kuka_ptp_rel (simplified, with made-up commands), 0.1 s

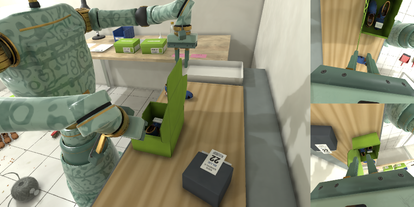R joints 98 52 -99 78 151 -81 -50, 548 -251 231, 0 59 -80, -100 1 0, 25. L joints 94 20 -75 64 127 -122 -5, 591 133 276, -2 -9 -100, -100 1 1, 25. Torso joints 341. Base. Camera 765 -589 597, -33 76 -57, 94 34 -10

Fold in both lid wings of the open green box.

R: PTP_REL {A1 -1.63, A2 -3.49, A3 3.31, A4 -6.46, A5 0.23, A6 -3.84, A7 0.07}
L: PTP_REL {A1 -0.21, A2 -0.41, A3 0.10, A4 -0.80, A5 -0.54, A6 0.34, A7 -0.65}
